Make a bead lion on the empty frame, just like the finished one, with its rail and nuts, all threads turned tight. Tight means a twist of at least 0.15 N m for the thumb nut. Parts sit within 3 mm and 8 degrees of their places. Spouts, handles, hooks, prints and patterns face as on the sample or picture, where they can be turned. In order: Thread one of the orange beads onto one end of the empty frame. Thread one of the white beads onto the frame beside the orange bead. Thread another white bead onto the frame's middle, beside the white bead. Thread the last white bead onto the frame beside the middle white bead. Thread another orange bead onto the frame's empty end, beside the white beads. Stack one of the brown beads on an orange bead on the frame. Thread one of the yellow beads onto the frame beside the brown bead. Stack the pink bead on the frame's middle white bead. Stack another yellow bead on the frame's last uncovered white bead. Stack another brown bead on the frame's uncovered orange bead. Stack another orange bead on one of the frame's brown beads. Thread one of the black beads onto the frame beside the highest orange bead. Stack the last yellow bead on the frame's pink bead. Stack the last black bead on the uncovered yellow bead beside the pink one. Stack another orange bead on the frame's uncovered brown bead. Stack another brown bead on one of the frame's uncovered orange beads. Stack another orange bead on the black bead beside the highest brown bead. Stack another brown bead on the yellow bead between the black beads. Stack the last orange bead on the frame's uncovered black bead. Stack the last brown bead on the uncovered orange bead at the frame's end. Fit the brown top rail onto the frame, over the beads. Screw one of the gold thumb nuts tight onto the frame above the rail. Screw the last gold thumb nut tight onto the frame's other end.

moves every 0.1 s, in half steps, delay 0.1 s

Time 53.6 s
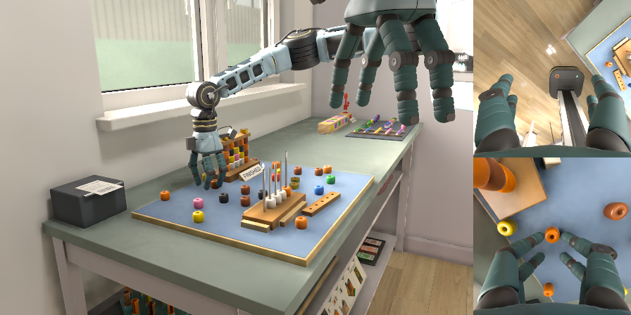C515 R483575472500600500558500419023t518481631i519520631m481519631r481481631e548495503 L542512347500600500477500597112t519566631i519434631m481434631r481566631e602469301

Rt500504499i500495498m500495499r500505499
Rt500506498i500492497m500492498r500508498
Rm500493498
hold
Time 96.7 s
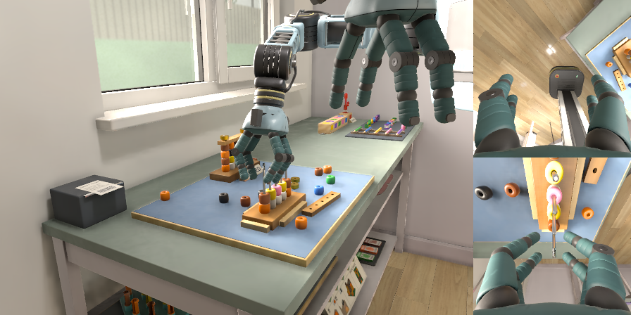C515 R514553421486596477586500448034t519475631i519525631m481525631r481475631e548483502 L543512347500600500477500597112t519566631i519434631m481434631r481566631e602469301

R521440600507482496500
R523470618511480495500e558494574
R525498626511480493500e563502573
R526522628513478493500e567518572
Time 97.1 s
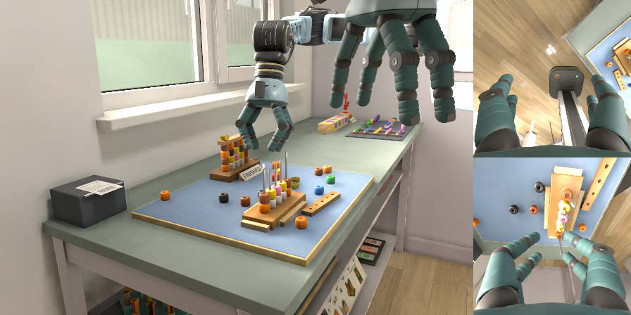C515 R517543440490598481591501458034t519475631i519525631m481525631r481475631e559480518 L543512347500600500476500597112t519566631i519434631m481434631r481566631e602469301

R527538625511478493500e567528564
R527546625511478495500e570528557
R527550625513480495500
R527548623514480497500
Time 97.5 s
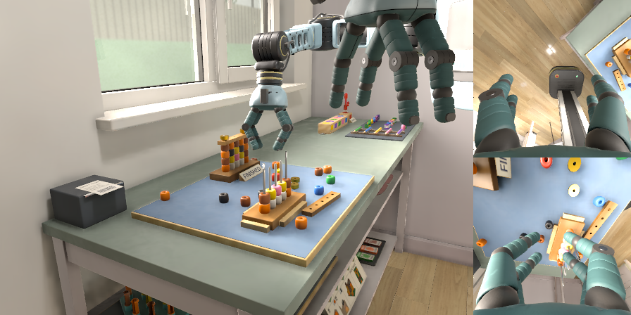C515 R521549459495599485595500469034t519475631i519525631m481525631r481475631e568483527 L543512347500600500476500597112t519566631i519434631m481434631r481566631e602468301

R527548623514480497500
R527550623512480497500
R527548623512480497500
R527548625512480499500
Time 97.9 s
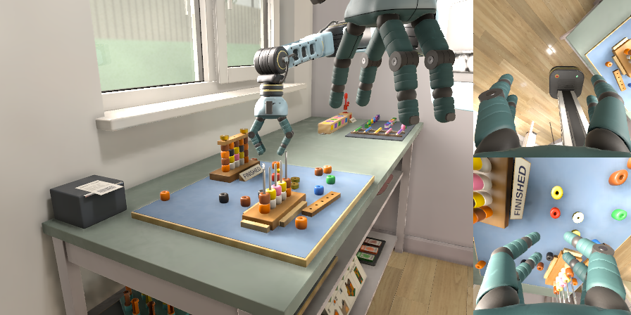C515 R525558483499600491598500482034t519475631i519525631m481525631r481475631e584489536 L543512347500600500476500597112t519566631i519434631m481434631r481566631e602469301

R528546619512480499500
R525542609512482499500
R521536592512484499500
R517526568508488500500
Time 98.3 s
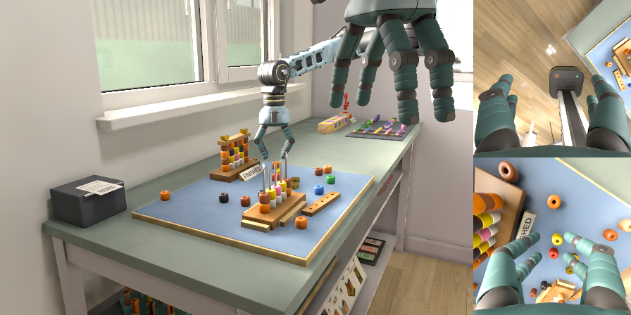C515 R529565500500600496600500492034t519475631i519525631m481525631r481475631e592491538 L543512348500600500476500597112t519566631i519434631m481434631r481566631e602469301

R512518547506492499500
R507510527504496499500
R504504516
hold
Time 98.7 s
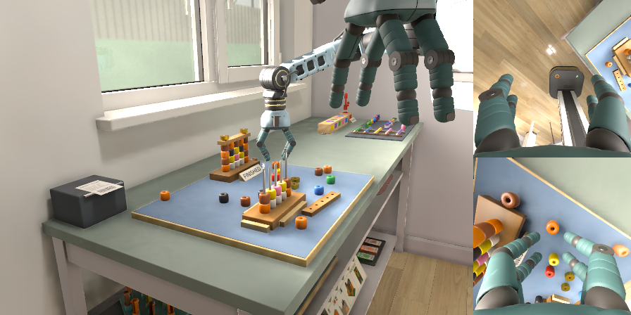C515 R530569509500600500600500496034t519475631i519525631m481525631r481475631e597491539 L543512348500600500476500597112t519566631i519434631m481434631r481566631e602469301

hold
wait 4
R503498497
hold
hold
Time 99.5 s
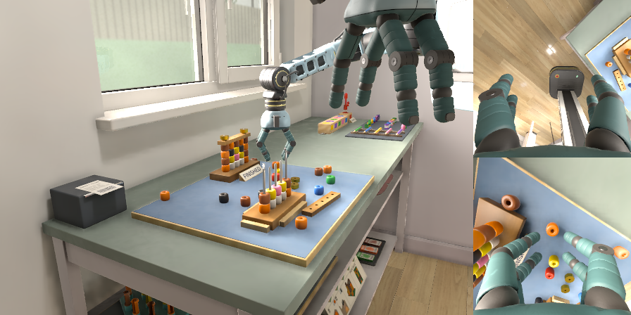C515 R530569509500600500600500496034t519475631i519525631m481525631r481475631e597491539 L543512348500600500476500597112t519566631i519434631m481434631r481566631e602469301

hold
R502510500
R502522500
R502532500
R502532500500498502500t500505500i500494500m500495500r500505500
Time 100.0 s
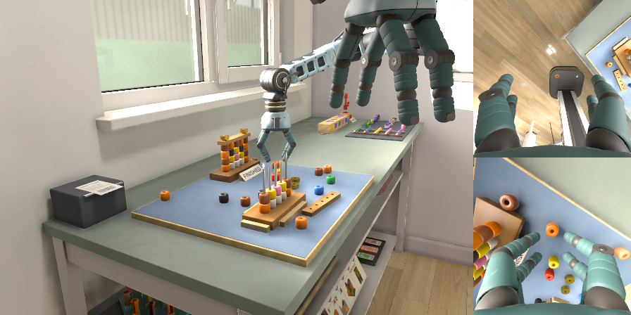C515 R530571509500600500600500496034t519475631i519525631m481525631r481475631e596491539 L543512348500600500476500597112t519566631i519434631m481434631r481566631e602469301

R502524500
R502518500t500505500i500494500m500495500r500505500
Rt500505500i500494500m500495500r500505500
Rt500505500m500495500r500505500
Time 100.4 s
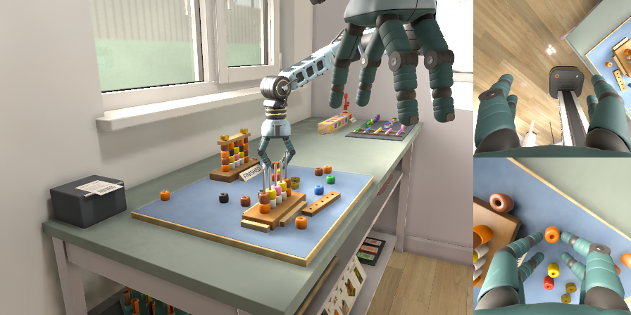C515 R530575509500600500600500497024t519480631i519520631m481521631r481479631e595491539 L543512348500600500476500597112t519566631i519434631m481434631r481566631e602469301

Rt500503499i500494498m500495499r500505499
Rt500505498i500491496m500493497r500507497
Rt500504498
Rt500507498i500490497m500494498r500506498
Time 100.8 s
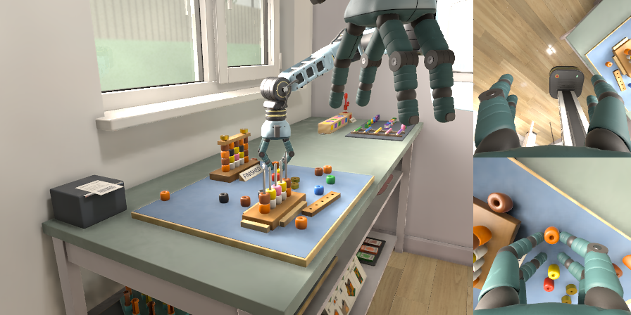C515 R530576509500600500600500497019t519482631i519517631m481515630r481485630e595491539 L543512348500600500476500597112t519566631i519434631m481434631r481566631e602469301

R502486493500502500500
R502466485500504500500i500491498
R500448459500510500500
R498440426500516500500
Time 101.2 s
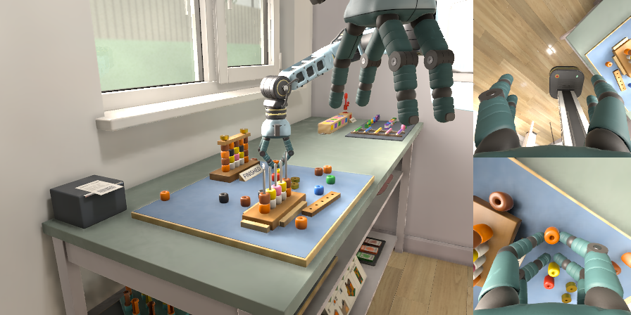C515 R530573507500600500600500496018t519483631i519517631m481509628r481491628e595491539 L542512348500600500476500597112t519566631i519434631m481434631r481566631e602469301

R495438396500522500500
R493440380500524500500
R494440376500526498500
R496442375500526498500e416478469
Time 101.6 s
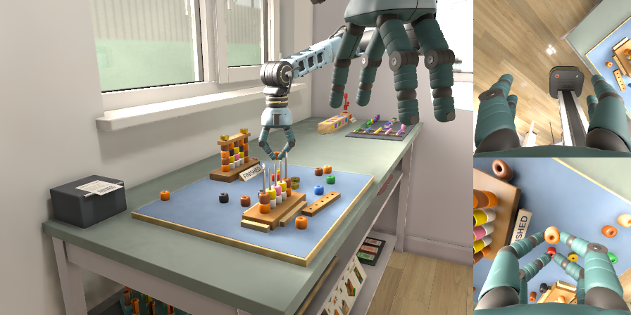C515 R529562490499600501599501483018t519483631i519517632m481509628r481491628e586490536 L542512348500600500476500597112t519566631i519434631m481434631r481566631e602469301

R496442375498528500500e412470460 Le500494502
R495442373498528500500
R496442375498528500500
R496442375500528500500
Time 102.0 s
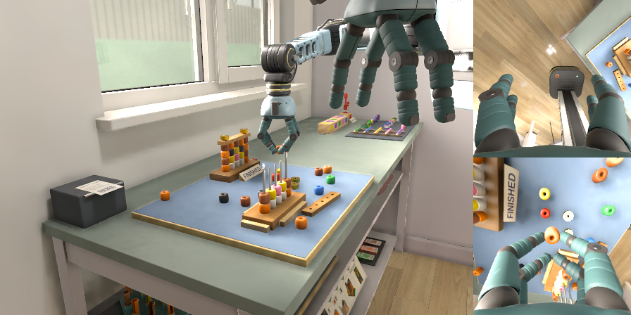C515 R528553469500600501595501468018t519483631i519517632m481509628r481491628e571484529 L543512347500600500476500597112t519566631i519434631m481434631r481566631e602468301

R494446378498526500500
R494450386498524499500
R496460402498522499500
R498474424498518500500
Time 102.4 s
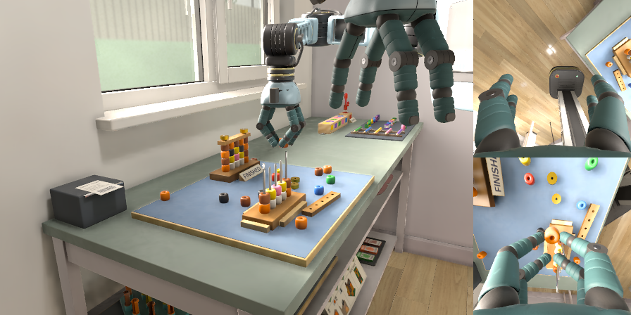C515 R527545451500600501589501455018t519483631i519517632m481509628r481491628e560480519 L542512347500600500477500597112t519566631i519434631m481434631r481566631e603468301

R500486449498512500500
R501498469
R500502485
hold
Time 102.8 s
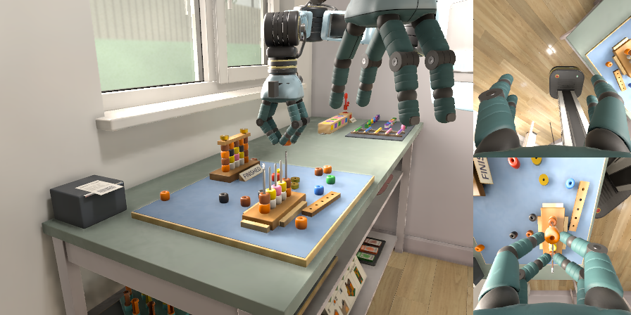C515 R527541440500600501585500448018t519483631i519517632m481509628r481491628e554478511 L543512347500600500477500597112t519566631i519434631m481434631r481566631e603468301

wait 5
R502500501
hold
hold
R500506502500502500500
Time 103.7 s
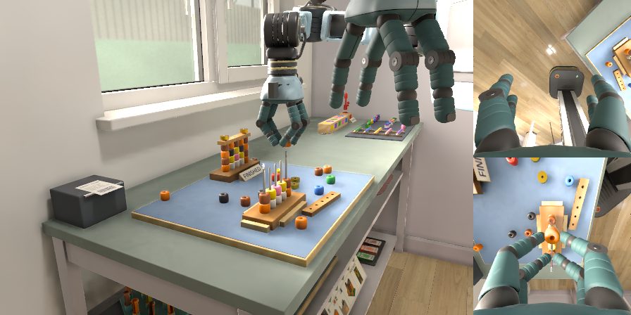C515 R527542440500600500585500448018t519483631i519517632m481509628r481491628e554478511 L543512347500600500476500597112t519566631i519434631m481434631r481566631e603468301

R500516502t500505499i500489496
R500522502
R502528500
R502540500
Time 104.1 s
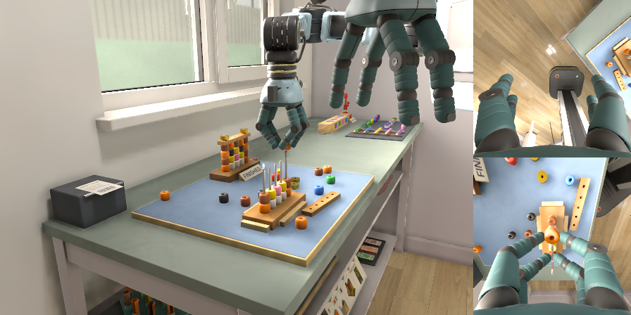C515 R527545440500600500585500447018t519483631i519517631m481509628r481491628e553479511 L543512347500600500476500597112t519566631i519434631m481434631r481566631e603468301

R502554500
R502564501e491516490
R502564501t500504498i500493497
R502552501t500501499i500498499
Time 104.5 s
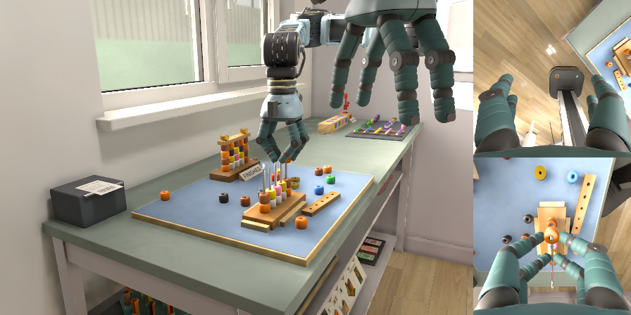C515 R527554440500600500585500447018t519483631i519516631m481509628r481491628e552482509 L543512347500600500477500597112t519566631i519434631m481434631r481566631e603468301

R502538501t500499500i500501500m500501500r500499500
R502520500t500497500i500503500m500503500r500497500
Rt500495500i500505500m500506500r500494500
Rt500492500i500508500m500512502r500488502
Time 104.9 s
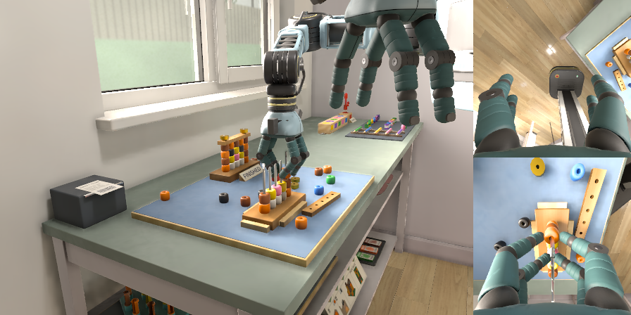C515 R527560440500600500585500447021t519481631i519518631m481510628r481490628e551484509 L543512347500600500477500597112t519566631i519434631m481434631r481566631e603468301

Rt500495500i500506500m500512502r500488502
Rm500510502r500490502
hold
R502486501
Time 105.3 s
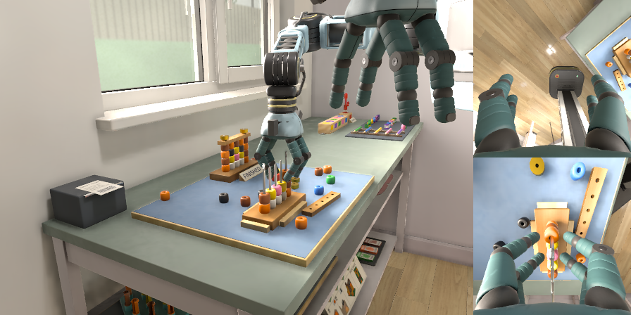C515 R527560440500600500585500447034t519475631i519525631m481521630r481479630e551484509 L543512347500600500476500597112t519566631i519434631m481434631r481566631e603468301

R500464502m500502501r500498501
R496432501
R492402502
R472402505
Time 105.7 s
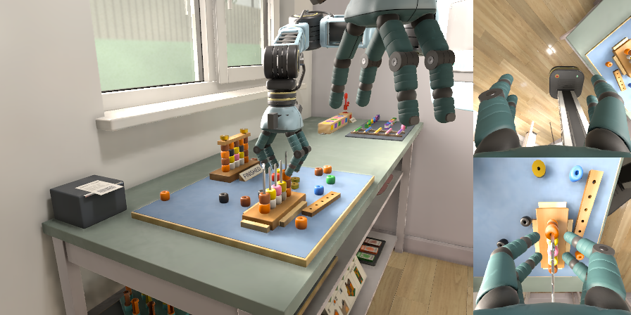C515 R526555440500600500585500447034t519475631i519525631m481525631r481475631e552482510 L543512347500600500476500597112t519566631i519434631m481434631r481566631e603468301

R447430509
R423482513
R411536516
R407572517
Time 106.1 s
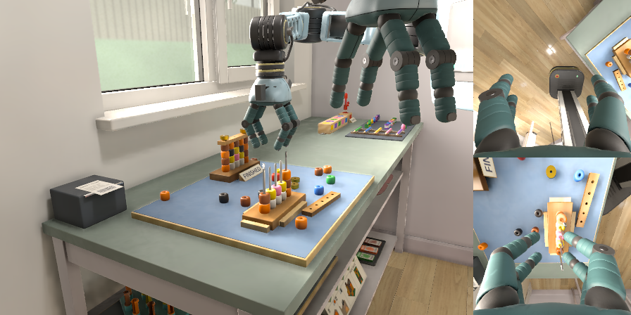C515 R519543441500600500585500447034t519475631i519525631m481525631r481475631e552478509 L543512347500600500476500597112t519566631i519434631m481434631r481566631e603468301

R407592517e473530459
R414592517
R419588516
R434574514
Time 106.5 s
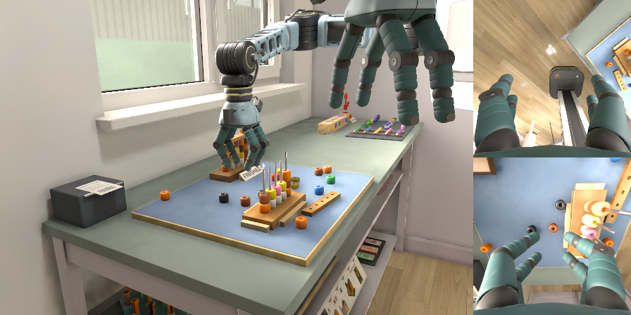C515 R501558444501600500585499447034t519475631i519525631m481525631r481475631e547485501 L542512347500600500477500597112t519566631i519434631m481434631r481566631e603468301

R449556511
R465538507
R478522503
R490512502
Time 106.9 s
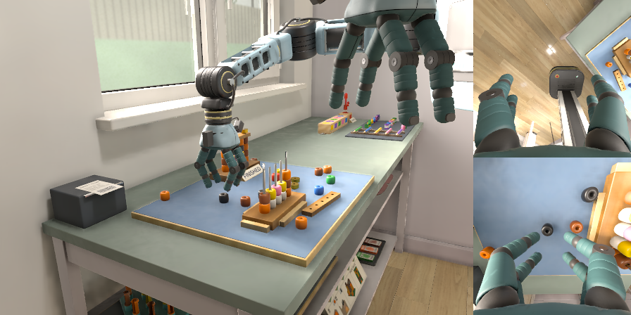C515 R493567445501600500585499447034t519475631i519525631m481525631r481475631e545489496 L542512347500600500477500597112t519566631i519434631m481434631r481566631e603468301

hold
hold
hold
R502512501
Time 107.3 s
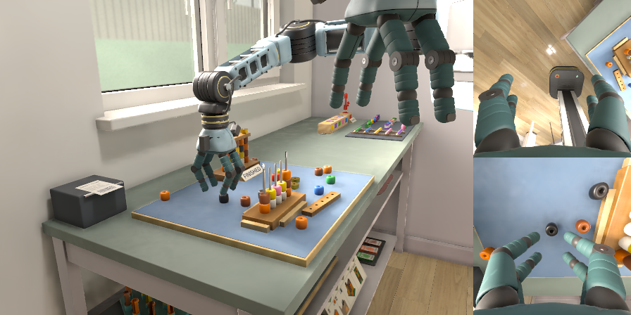C515 R491568446500600500585500447034t519475631i519525631m481525631r481475631e545490495 L543512347500600500476500597112t519566631i519434631m481434631r481566631e603468301

R502524500
R502532500
R502532500t500506500i500495500m500495500r500505500
R502526501t500510500
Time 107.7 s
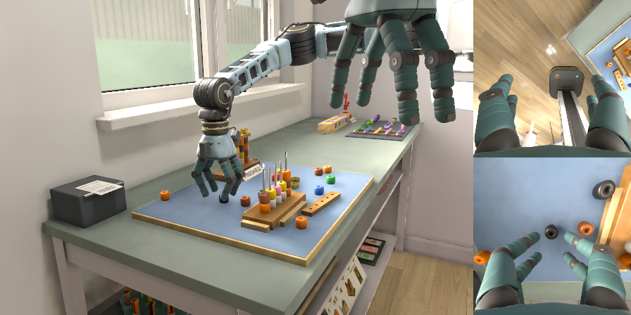C515 R491573445500600500585500447033t519476631i519525631m481524631r481476631e544492494 L543512347500600500476500597112t519566631i519434631m481434631r481566631e603468301

R502518501t500505500i500495500m500495500r500505500
Rt500505500i500495500m500495500r500505500
Ri500495500m500495500r500505500
R502500500t500503499i500496499m500496499r500504499
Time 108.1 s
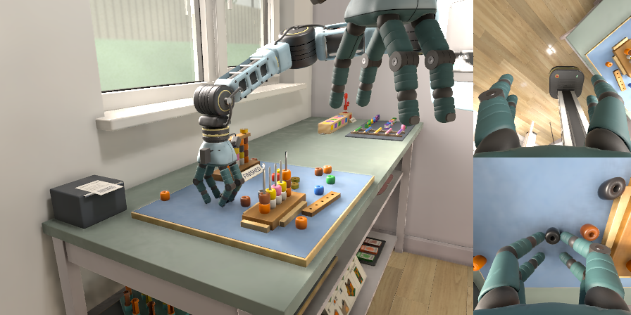C515 R491576446500600500585500447020t519483631i519519631m481519631r481481631e544493494 L543512347500600500477500597112t519566631i519434631m481434631r481566631e603468301

Rt500506498i500492497m500492497r500508497
hold
Rt500506498i500492497m500494498r500506498
R504488501
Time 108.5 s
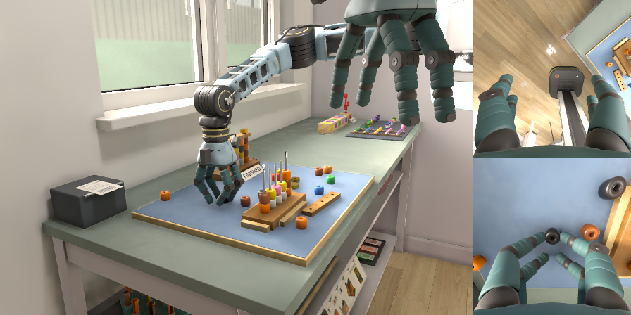C515 R491576445500600500585500447017t519484631i519518631m481512629r481488629e544493494 L543512347500600500476500597112t519566631i519434631m481434631r481566631e603468301

R510470498
R525448492
R548432484
R570422476
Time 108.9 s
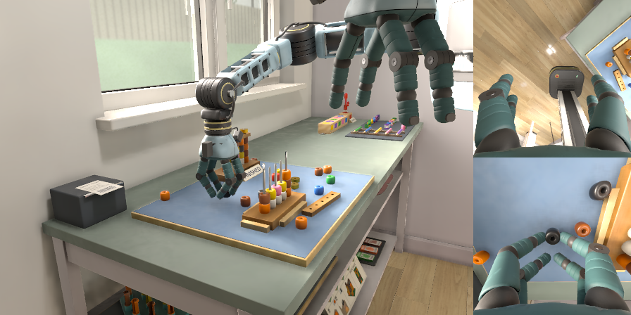C515 R493570445500600500585500447017t519484630i519518631m481510628r481490628e545491495 L542512347500600500477500597112t519566631i519434631m481434631r481566631e603468301

R583420471
R589420470
R591422469
R587428470
